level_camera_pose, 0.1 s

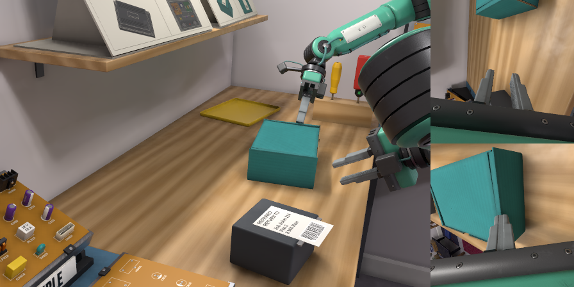R 253 378 1200, -25 80 -54, 13 58 80, 0. L 265 356 808, -75 52 41, 48 85 -22, 26. Base. Camera 468, 2 36 93, 100 -5 0
R563595550475580446513558580000 L566589452425552541548585478026 B500500500

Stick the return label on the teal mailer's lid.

R563598550475581448513556581000 L565589436421539548534592481026
